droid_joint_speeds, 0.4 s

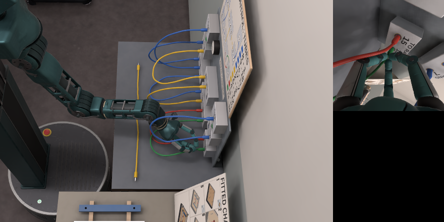R joints 10 17 90 -6 -77 22, 641 -157 904, 82 -46 -33, 24 -25 94, 5, tips 0 -12 151, 8 5 151, -10 6 150. Torso joints 686. Base. Camera 426 -769 2428, 7 45 -89, 100 -3 6

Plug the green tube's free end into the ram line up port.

[0.00, -0.08, 0.17, 0.03, -0.09, -0.06, 0.80, 0.000, -0.018, 0.002, 0.005, 0.004, 0.001, -0.005, 0.002, 0.003, 0.000, -0.001, 0.000, -0.001]
